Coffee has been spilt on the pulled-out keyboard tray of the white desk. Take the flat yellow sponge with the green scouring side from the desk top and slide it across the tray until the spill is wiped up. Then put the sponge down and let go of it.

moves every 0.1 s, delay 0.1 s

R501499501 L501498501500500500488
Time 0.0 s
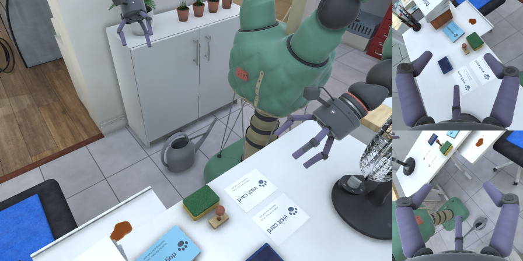C544 R458601462526567431406501467102e500506542 L557612350428564473457489590102e626502411

L497497502499502498500
L491496503498506495500
R500498501 L483494504495510491500
L477492505492513487500
L473491505489514484500
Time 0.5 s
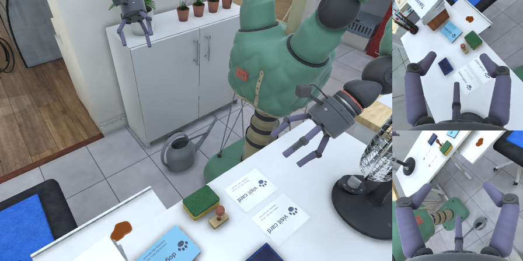C544 R458601462526567431406501467102e500506542 L554611350431568477464496593090e625501411

L472490506487514482500
L472489505485511484500
L472488505483509486500
L473488504483506490500
L476489504485504495500
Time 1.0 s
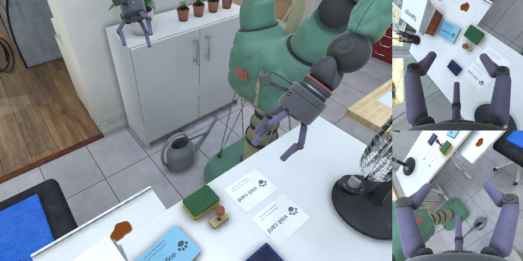C544 R458601462526567431406501467102e500506542 L541607352445578472484523596090e618497413

L478490504486502498500
L480490505489500501500
L481491506491499503500
L482491505493498505500
L482493505494498506500
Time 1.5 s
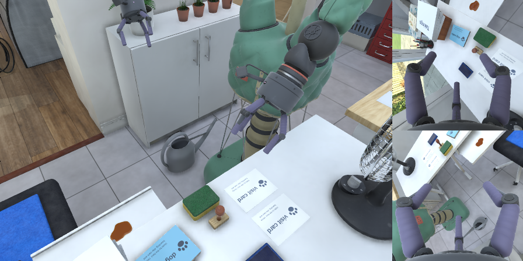C544 R458601463526567431406501467102e500506542 L531603354445573459485540590090e616500420

L480492506495498507500
L475492507496496510500
L471491508498495513500
L470493508499496513500
L471496507500499510500
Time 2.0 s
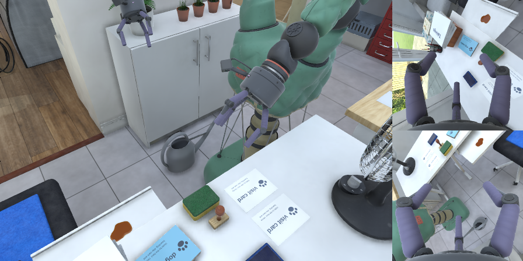C544 R458601463526567431406502467102e500506542 L520600356438562451474543587090e616513431

L478499505
L488499503
L496499501500500501500
hold
hold
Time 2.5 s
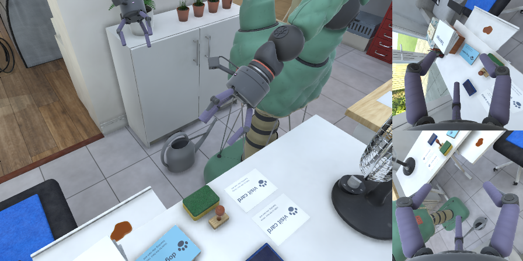C544 R457601463526567431406502467102e500506542 L512600357435558451471541587090e613521434

hold
hold
L502498500
L502497500
hold
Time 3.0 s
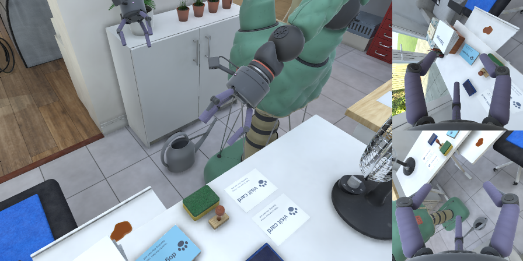C544 R458601463526567431406501467102e500506542 L513600357434557451471541587090e613521434

hold
hold
hold
R501502500e499504499 L502501501e499504499
R501507500e499509499 L502506501e499509499
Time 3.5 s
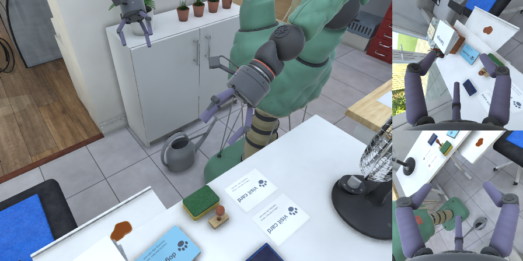C544 R457601463526567431406501467102e500506542 L513599357434557451471541586090e613521434

R502513500e499516499 L501513501e499515499
R501519501e499522499 L501519500e499521498
R501524501e498526499 L501525500e498527499
R501529501e496529498 L501530500e498532500
R501529500e497529498 L501529501e498532500
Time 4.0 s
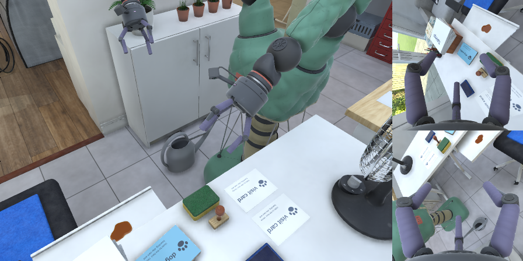C544 R458611463526567431406501467102e500515542 L513609357434557451471541587090e613531434

R501527500e498528499 L501527501e499529500
R501526500e498528499 L501526500e499528499
R501525500e499528499 L501525500e499528499
R501526500e499528499 L501526500e499528499
R501525501e499528499 L501525501e499527499
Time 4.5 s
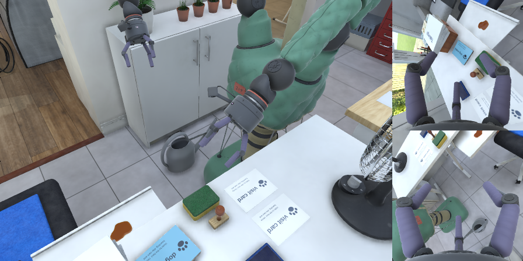C544 R458622462526567431406502467102e499525542 L513621357434557451471541587090e613541434

R501525501e499527499 L501525501e499527499
R501523501e499527499 L501523501e499525499
R501523500e499526499 L501523500e499525499
R501523500e499526499 L501523500e499525499
R501524500e498526499 L501524500e499526499
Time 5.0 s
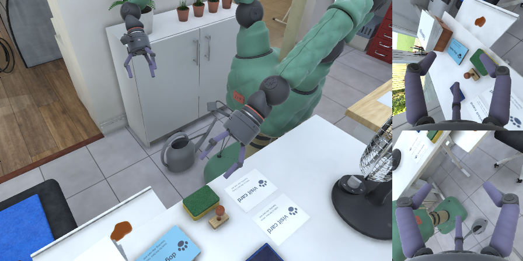C544 R458634463526567431406501467102e500536542 L513632357434557451471541586090e613553434

R501524500e499526499 L501524501e499525499
R501522501e499525499 L501522501e499524498
R501523501e499525500 L501523501e499525499
R501524501e499526499 L501524500e499526499
R501523500e499526499 L501523500e499525499
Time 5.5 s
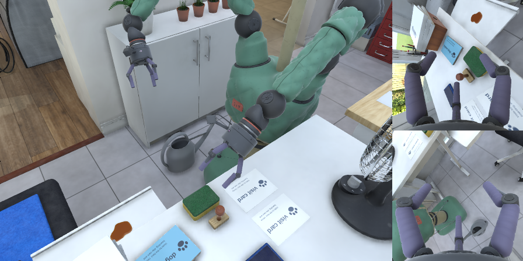C544 R458646463526567431406502467102e499550542 L513644358434557451471541587090e613566434

R500520500e500524500 L501520500e499522498
R501516500e502523500 L501516500e500518497
R501511500e501517500 L501512501e499514497
R501505500
hold
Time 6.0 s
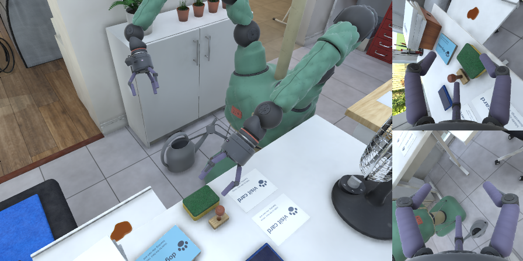C544 R458653463526567431406501467102e500558542 L513652357435557451471541587090e613574434

hold
hold
hold
L501499500
L501500500
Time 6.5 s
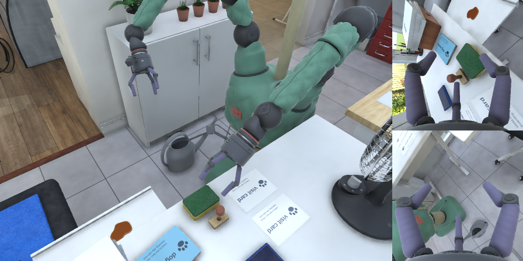C544 R458653463526567431406501467102e500558542 L513652358434557451471541587090e613574434

L499505498
L497511497
L496513496
L497512497
L498509497
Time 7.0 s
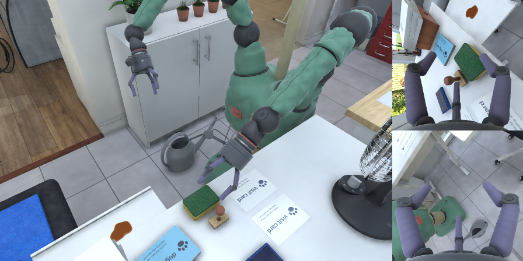C544 R458654462526567431406501467102e500558542 L511656356434558451471541587090e612577434

L499509497
L499509497e493506495
L498510498e492500489
L497515498500501501500e490498484
L495520497e486496477
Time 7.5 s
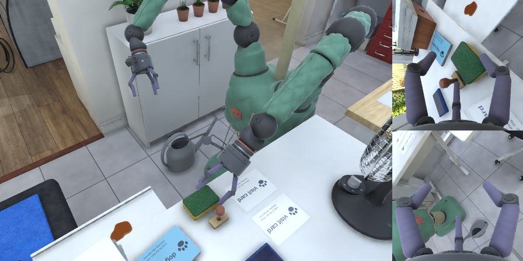C544 R458653463526567431406501467102e500558542 L511660355435558451471541586090e609580432

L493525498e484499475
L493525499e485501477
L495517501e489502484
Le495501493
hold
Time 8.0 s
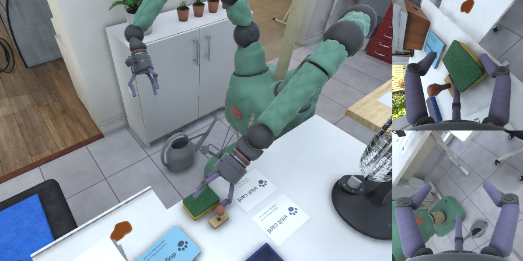C544 R458654462526567431406502467102e500558542 L509668354434558452472541587090e605579425

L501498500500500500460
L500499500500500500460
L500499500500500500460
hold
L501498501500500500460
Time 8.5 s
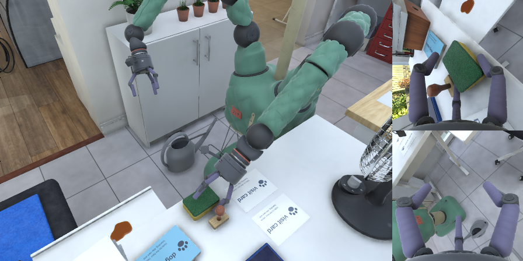C544 R458654463526567431406501467102e500558542 L509668354434558452472541587073e605579425

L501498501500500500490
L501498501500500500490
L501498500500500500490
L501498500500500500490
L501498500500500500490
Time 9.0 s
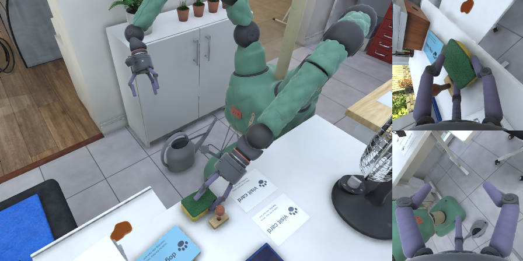C544 R458654462526567431406501467102e500558542 L509668354434558452472541587057e605579425

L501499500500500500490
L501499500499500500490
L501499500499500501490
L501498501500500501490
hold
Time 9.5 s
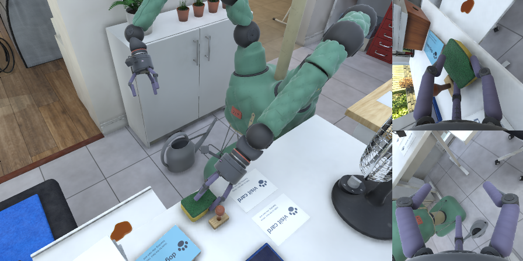C544 R458654463526567431406501467102e500558542 L509668354434557451472541587055e605580425

L501498500500500500490
L501499500500500500490
L501499500500500500490
L501499501500500500490
L501499501500500500490
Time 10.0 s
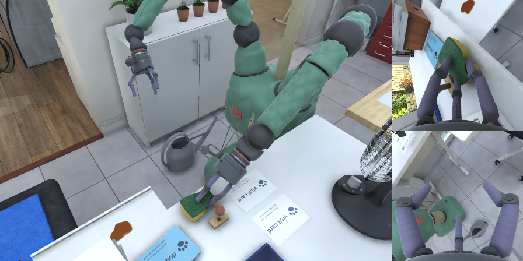C544 R458654462526567431406501467102e500558542 L509668354434557452472541587031e605579425

L500498501500500500490
L500498500
L501497500
L501492500e500495498
L500483501e501489498
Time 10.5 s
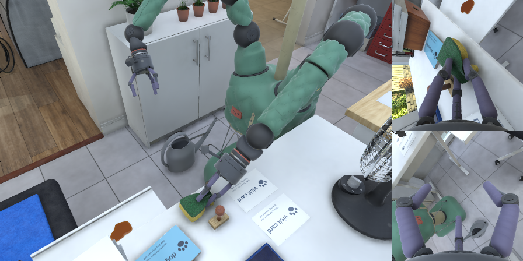C544 R458654462526567431406501467102e500558542 L509668354434557452472541587025e605579425

L495473503e502481499
L491467505e500478498
L487469506
L487476506
L491485504
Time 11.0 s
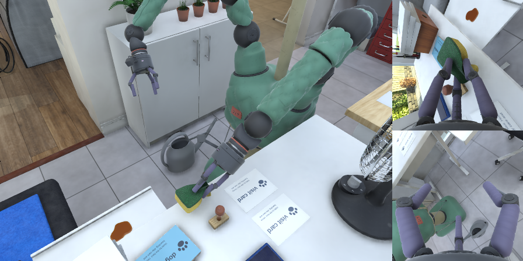C544 R458653463526567431406501467102e500558542 L505656356434557452472541587025e605570424

L496492502
hold
hold
hold
L492498508500499500500
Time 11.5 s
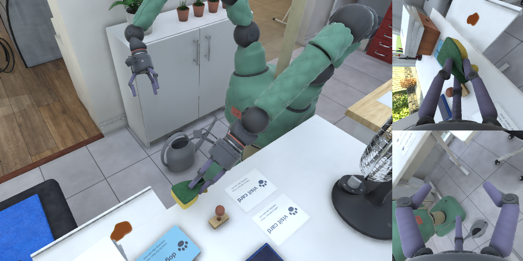C544 R458654462526567431406501467102e500558542 L504654356434557452472541587025e605568423

L483499517500497500500
L471502529501494499500
L464506536501492499500
L462516538501490498500
R501498501 L464527533501489498500
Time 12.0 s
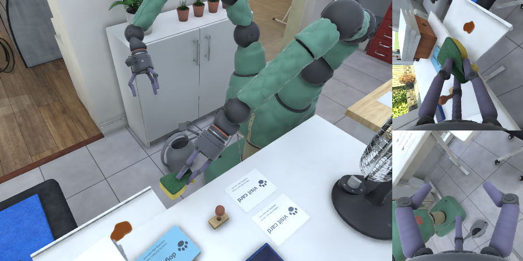C544 R458654462526567431406501467102e500558542 L493656366438558447466540585025e597565421

L473539522501489499500
L482548511501490499500
L490553503501492500500
L494553498501492500500
L496544497501494500500
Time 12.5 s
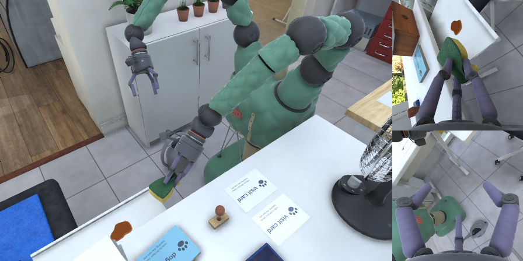C544 R458653463525567431406501467102e500558542 L482678373449561439453540579025e574578420

L498533497500495499500
L500518498
hold
L501501500
hold
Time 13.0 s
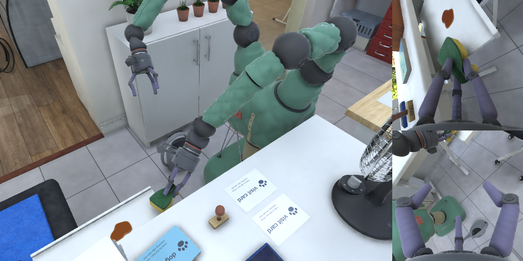C544 R458653463526567431406501467102e500558542 L482687372452561437450540577025e569585419

hold
L494503495501499501500
L487508489501497501500
L476513479501495500500
L466515472500494500500
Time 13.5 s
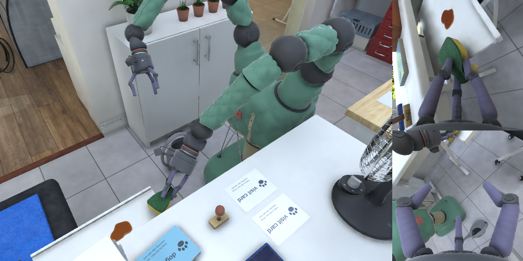C544 R458653463526567431406501467102e500558542 L478689370454562437448539576025e567587418

L458511466500494500500
L453506463500494501500
L450502462
L449502461
L451501462
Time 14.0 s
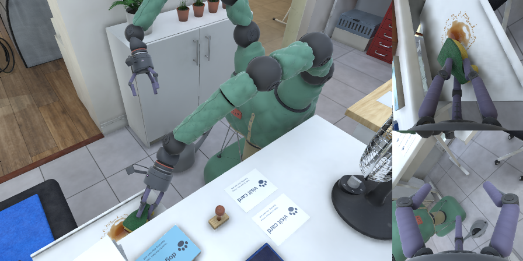C544 R458653463525567431406501467102e500558542 L459693354459562433442539571025e552600414

L452501463
L456501466499504501500
L460501469498507502500
L465502472497510503500
L471502475497510503500
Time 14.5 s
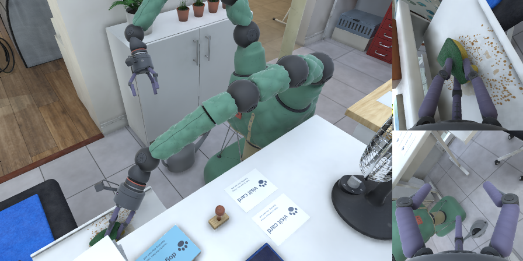C544 R458653463525567431406501467102e500558542 L439693339456561434445539573025e539618412

L481499483497508502500
L499492496500503500500
L517486508502498498500e506462491
L533485518503493498500e512440490
L543488524502490499500e516439494
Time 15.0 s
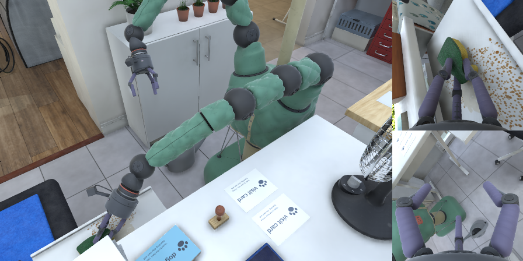C544 R458654463526567431406502467102e501558543 L437690336453561436448539576025e538618409

L549492528501487499500
L558495534501484499500
L567497540501481499500
L566498539500481500500
L556498533500484500500
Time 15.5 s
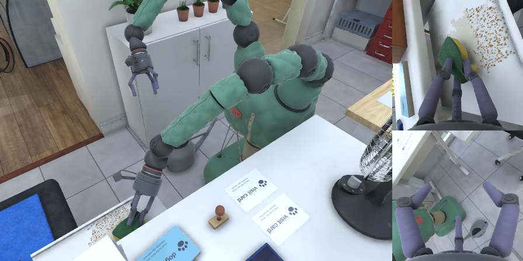C544 R458653463526567431406502467102e500558542 L461689351469562428432538562025e547595411

L536498520500489499500
L518498510
hold
hold
hold
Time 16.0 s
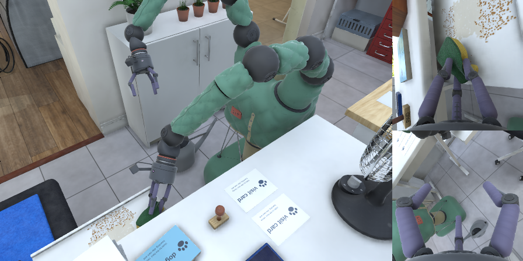C544 R458653463526567431406502467102e500558542 L470689357476562425426539555025e548591413

L502503494500497500500
L501508487500493500500
L499511476500488500500
L496510468499484500500
L492506463499482501500
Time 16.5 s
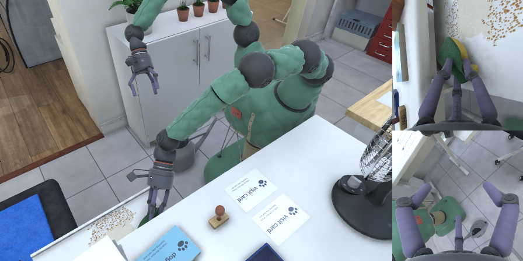C544 R458653463526567431406501467102e500558542 L470692349486562423420539546025e544599412

L487504461498484501500
L479503464497489501500
L472503468496495500500
L467503472496504500500
L464503473497512501500
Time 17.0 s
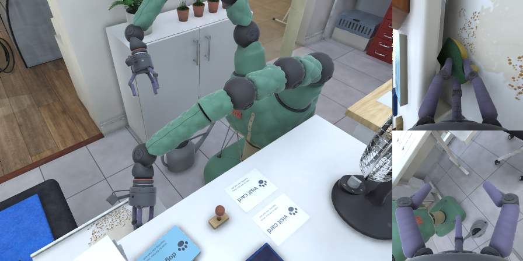C544 R458653463525567431406501467102e500558542 L459693334498559419414541532025e535622414

L465502476498520501500
L466502480499525501500
L466501489499528501500
L464501499500529501500
L467501506500527501500
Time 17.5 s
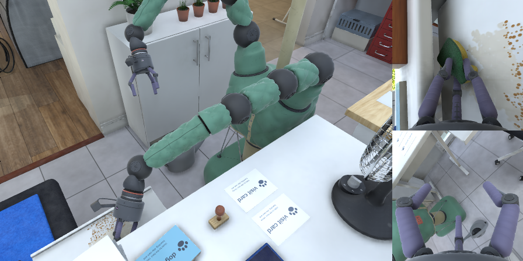C544 R458653463526567431406501467102e500558542 L446693327474557422427541555025e535631413

L473501508500522501500
L483497514501518500500
L491491522503515498500
L503488529504513498500
L515488534503511498500e517439488
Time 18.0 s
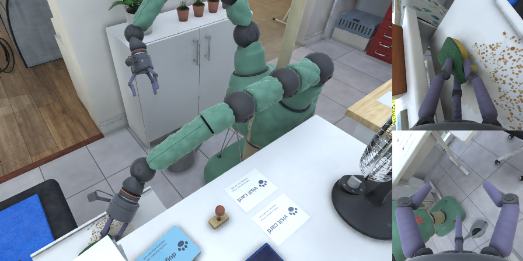C544 R458654463526567431406502467102e500558542 L436692332453559434447541574025e537626410

L524490536502510499500
L528494539502509499500
L535496544502509499500
L541498550501510499500
L543500554501511499500
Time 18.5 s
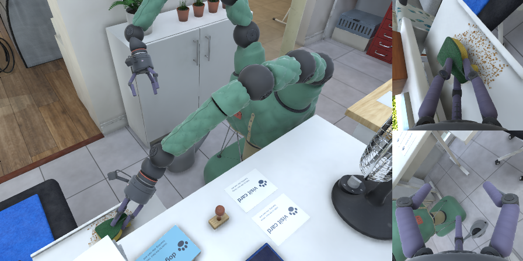C544 R458653463526567431406502467102e500558543 L446689349445561443459539582025e546602406

L540504555501512500500
L521508539500510500500
L494511515500508500500
L470510490
L458506476
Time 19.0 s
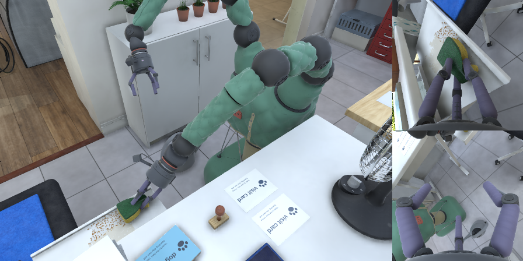C544 R458653463526567431406501467102e500558543 L455692365437561452472540587025e554591408

L457503471
L459501470
L462501471
L469501476
L475501481
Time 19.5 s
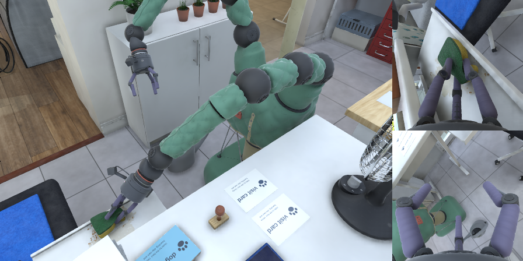C544 R458653463525567431406501467102e500558542 L437693352437562453472539588025e544605407

L480501484
L481501485
L490496489
L506487497
L520482504
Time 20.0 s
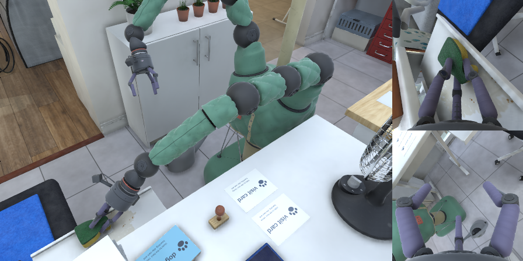C544 R458654463526567431406502467102e500558543 L428692346437562453472539588025e539617408

L528484511
L530490516
L530495518500500501500
L529495518
L529495518
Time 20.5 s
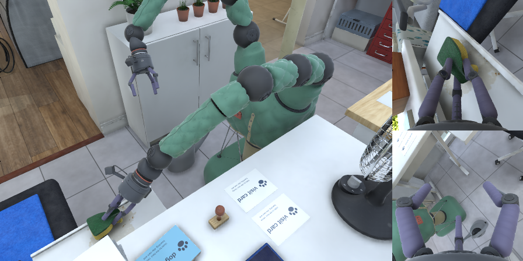C544 R458653463526567431406502467102e500558543 L439688351436561452472540588025e545602405

L537495523499500501500
L549495530e528469504
L560494537499500501500
L568492542499500502500
L568493543
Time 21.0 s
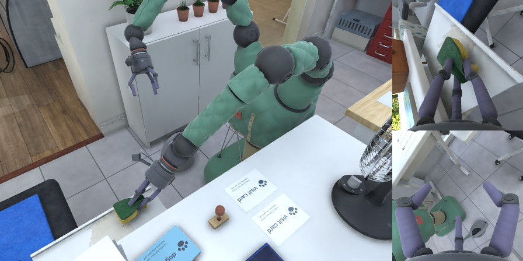C544 R458653463526567431406502467102e500558543 L459686363435559451472540587025e556588406

L560494538499500502500
L545495529
L526497516
hold
hold
